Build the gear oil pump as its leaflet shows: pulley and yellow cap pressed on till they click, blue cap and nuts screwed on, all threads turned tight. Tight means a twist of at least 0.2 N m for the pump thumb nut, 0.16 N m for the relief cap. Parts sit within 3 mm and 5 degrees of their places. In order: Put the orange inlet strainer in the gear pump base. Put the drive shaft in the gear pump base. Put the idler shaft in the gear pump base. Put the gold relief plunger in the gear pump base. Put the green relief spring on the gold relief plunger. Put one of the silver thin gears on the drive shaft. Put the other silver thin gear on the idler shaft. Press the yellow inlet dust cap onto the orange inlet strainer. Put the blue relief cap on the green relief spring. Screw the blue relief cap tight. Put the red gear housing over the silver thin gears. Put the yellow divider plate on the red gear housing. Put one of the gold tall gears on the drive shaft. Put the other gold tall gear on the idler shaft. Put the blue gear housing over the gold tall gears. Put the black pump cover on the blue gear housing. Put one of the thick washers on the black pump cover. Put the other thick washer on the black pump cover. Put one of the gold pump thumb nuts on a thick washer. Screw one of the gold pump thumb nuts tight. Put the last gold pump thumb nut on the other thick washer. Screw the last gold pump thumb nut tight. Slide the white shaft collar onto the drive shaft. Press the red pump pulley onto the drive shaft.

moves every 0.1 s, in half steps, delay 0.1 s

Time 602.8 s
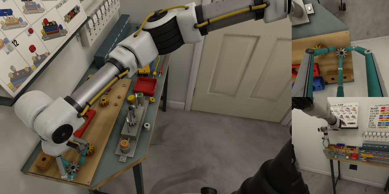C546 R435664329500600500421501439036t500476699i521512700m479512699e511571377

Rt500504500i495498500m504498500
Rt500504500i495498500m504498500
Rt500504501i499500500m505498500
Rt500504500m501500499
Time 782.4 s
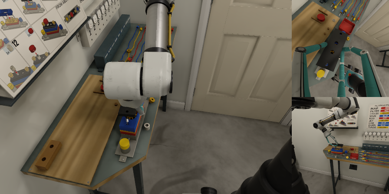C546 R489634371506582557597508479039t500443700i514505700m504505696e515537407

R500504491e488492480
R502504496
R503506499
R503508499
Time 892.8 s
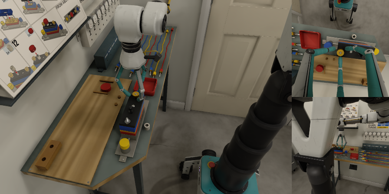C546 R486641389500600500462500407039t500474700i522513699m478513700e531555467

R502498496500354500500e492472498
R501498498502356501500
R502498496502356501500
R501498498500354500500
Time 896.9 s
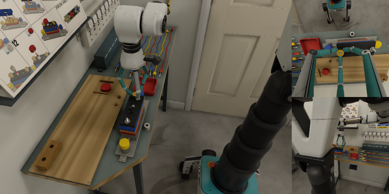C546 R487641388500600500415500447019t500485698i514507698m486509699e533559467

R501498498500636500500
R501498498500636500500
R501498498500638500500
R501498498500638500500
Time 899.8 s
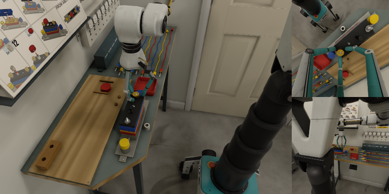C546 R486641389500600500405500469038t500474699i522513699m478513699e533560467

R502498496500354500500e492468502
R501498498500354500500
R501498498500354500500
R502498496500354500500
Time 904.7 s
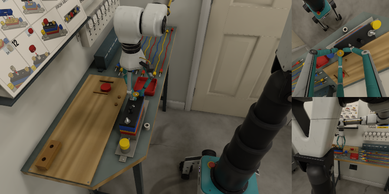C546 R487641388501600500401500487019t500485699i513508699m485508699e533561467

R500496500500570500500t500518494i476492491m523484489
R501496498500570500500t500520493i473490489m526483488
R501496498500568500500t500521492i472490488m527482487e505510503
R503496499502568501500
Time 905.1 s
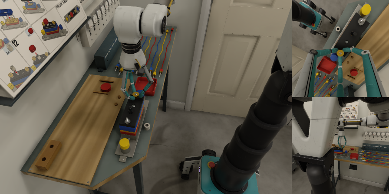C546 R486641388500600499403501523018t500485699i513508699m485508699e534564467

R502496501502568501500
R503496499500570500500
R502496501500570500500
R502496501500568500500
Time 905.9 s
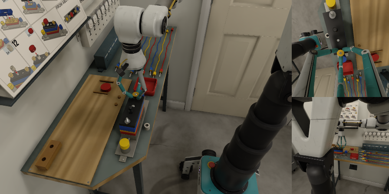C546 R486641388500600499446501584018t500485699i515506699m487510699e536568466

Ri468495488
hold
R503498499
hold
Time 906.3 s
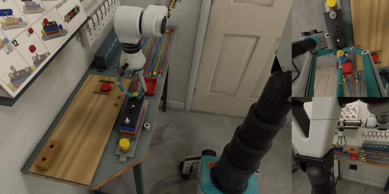C546 R486641388500600499440501580018t500485699i514507699m486508699e535568467

R503498499500508500500
R503498499500520500500
R503498499500530500500
R503498499500536500500i469495488m524478487
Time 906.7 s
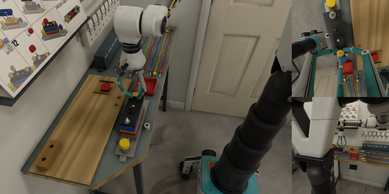C546 R486641388500600499445501584018t500485699i514507699m486509699e536569467

R503498499500538500500
R503498499500540500500
R504498497500534500500
R504498497502524501500i468497488m524477487
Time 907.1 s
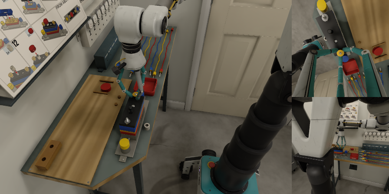C546 R486641388500600499464501593018t500485699i514506699m486509699e536571466

hold
Ri467498488m523475487
hold
hold
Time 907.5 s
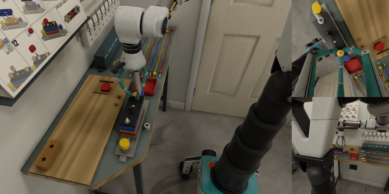C546 R486641388499600499471500596018t500485698i514506699m487510699e536571466

Rt500519493i467499488m522474486
hold
hold
R503496499t500510497i484497495m512487494
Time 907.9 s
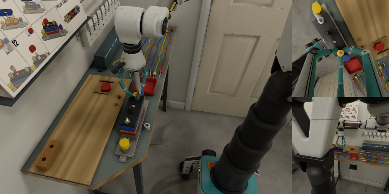C546 R486641388499600499471500596018t500485698i514506699m487509699e536571466

Rt500501500i500500501m501500500
Rt500499500i501501500m499500500
R503494499500500500500t500499500i501502500m498500500
R503484504498496499500t500498499i500502499m498500500
R503470515498490499500t500498500i501502500m497501500
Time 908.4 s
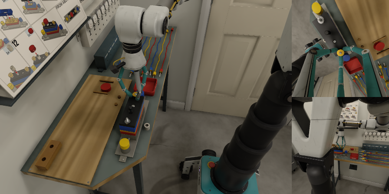C546 R487641388499600499471500596023t500483699i518507700m485510699e536571466

R505458537498480499500t500494500i504504500m495503500
R506452565500468500500t500494500i504504500m495502500
R503460595500456500500t500495500m496501500
R495470618500448500500t500499500
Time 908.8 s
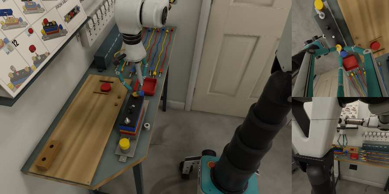C546 R487634396500600499458501591035t500475699i521511699m480513699e540566474

R490486631500446500500i500501500
R485498636500446500500e559464571
R483508636501446498500
R481514635503448499500
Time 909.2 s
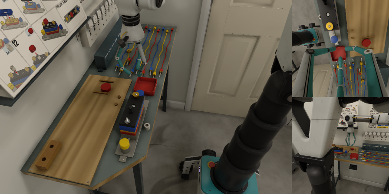C546 R485632419500600498432501573036t500476699i521512699m479513699e550560487

R479520634502448501500
R480524633502450501500
R482528634502450501500
R483532632502450501500
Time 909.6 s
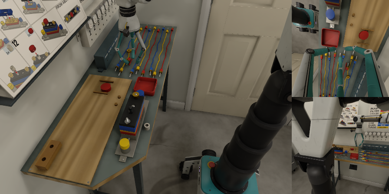C546 R481636442501600499413501550036t500476699i521512699m479513699e558558494

R483536632502448501500e533492523
R484538630502448501500e524490518
R484540630502448501500
R484544630504450502500
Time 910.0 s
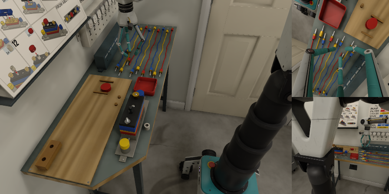C546 R477643465501600499402501522036t500476699i521512699m479513699e563557497

R485546628502450501500
R486550627502450501500
R487550620502452501500
R488550610502456501500
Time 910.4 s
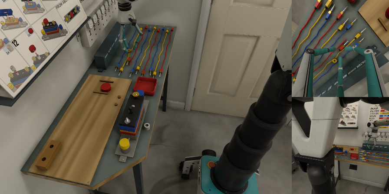C546 R474652488501600499400501492036t500476699i521512699m479513699e563558497

R490546586502464501500
R495538559502474501500
R498524529
R500508512
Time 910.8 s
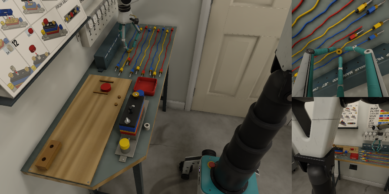C546 R472659502501600500404501474036t500476699i521512699m479513699e561561494

hold
R501496498502500501500
hold
hold
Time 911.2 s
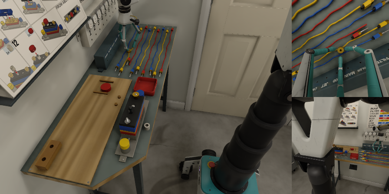C546 R472661504500600500404501471036t500476699i521512699m479513699e560561494

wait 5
R502496496
hold
R502494496
hold
R502496496
hold
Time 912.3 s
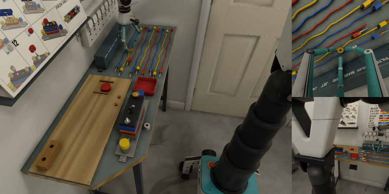C546 R472660503500600500404500471036t500476699i521512699m479513699e561561494

hold
R501508498
R501518498499500502500
R501526498e490510490
R501526498
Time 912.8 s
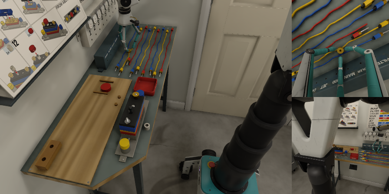C546 R472663504500600500404500471036t500476699i521512699m479513699e560563493

R502520496
R502514496
hold
hold
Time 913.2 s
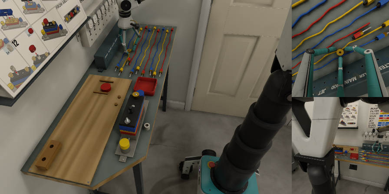C546 R472667503500600500404500471036t500476699i521512699m479513699e559564492

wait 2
R502498496t500504500i496498500m504497500
hold
Ri496498500m504497500
Rt500504500i496498500m504498500
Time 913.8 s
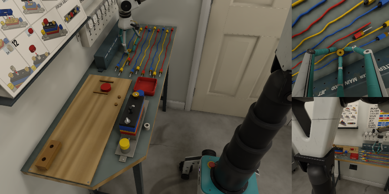C546 R472667504500600500404500471030t500479699i518511699m482511699e559564492

Ri496498500m504498500
Rt500504500i496498500m504498500
Rt500499500i500499500m504498500
R502494496500498500500t500504499i494496498m507496498
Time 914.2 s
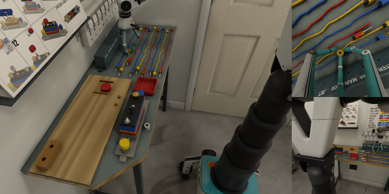C546 R472667503500600500404500471022t500482699i515509700m485508700e559564492

R502482488500494500500t500510497i486492495m513492495
R504466472500486500500
R504446443500472500500t500510497
R506436414500456500500i488493495
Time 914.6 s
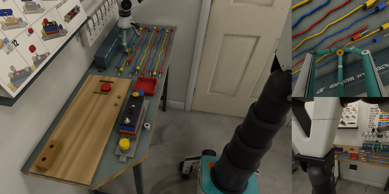C546 R472664501500600500406500467020t500482699i514508699m487508699e560563493

R506432389500442500500
R506432376500436500500e498472508
R508436368500432500500
R509440366500430500500t500512496i488491495m513491494
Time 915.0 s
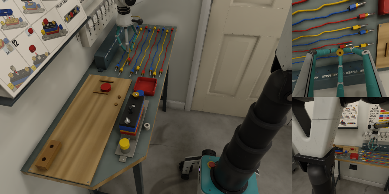C546 R473653483499600500422500438019t500482699i513509699m487508699e562559496

R509444366501430498500t500513495i486490494m515490493
R508444365498430499500t500510497i490492496m511492495
R507446362498430499500
R507450362498428499500e459486475
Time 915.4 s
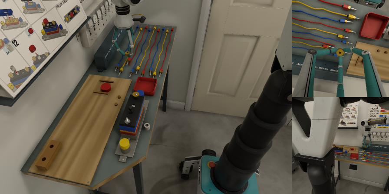C546 R474643457500600500459500409019t500482699i513508699m487508699e558555494

R508452361500428500500m510492496e451486469
R508456361501428498500e448482465
R509460359501428498500
R509464359499428497500
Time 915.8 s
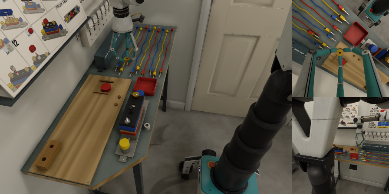C546 R475635434500600500501500400019t500482699i513508699m487508699e549552488

R509466359498428499500
R510470357498428499500
R510472357498428499500
R508474356500428500500i491491496m510491496e437488427
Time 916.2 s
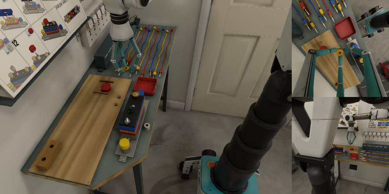C546 R477630410501600500542500409019t500482699i513508699m487508699e538552477

R508480356500426500500e438488421
R509484354500426500500e441490416
R511494355498424499500e445500409
R508500356497424501500e447502401
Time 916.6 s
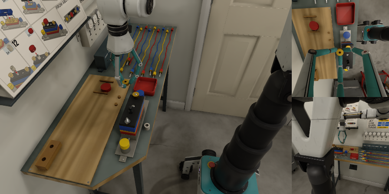C546 R478628385501600500577499436019t500482699i514507699m487507699e527550462

R508514363497422501500
R507524374499426502500
R508532402499438502500
R506532430499456502500m509491496
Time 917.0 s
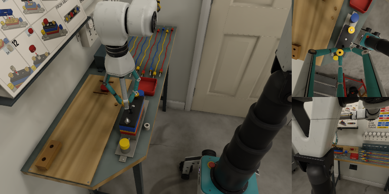C546 R480631364501600500597499475019t500482699i514507699m487507699e520552445

R502522462499476502500
R502510483
hold
hold
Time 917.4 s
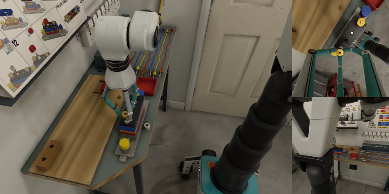C546 R480634359500600500599500486019t500482699i514507699m487507699e519553441

hold
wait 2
R501500498
hold
Rt500512497i491492497m509491496
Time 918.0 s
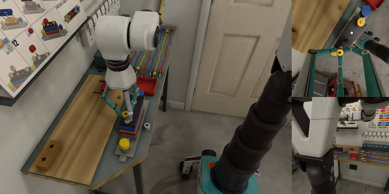C546 R480635359500600500599500486019t500482699i514507699m487507699e520553442

hold
hold
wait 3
R504500497
R505504498502498501500
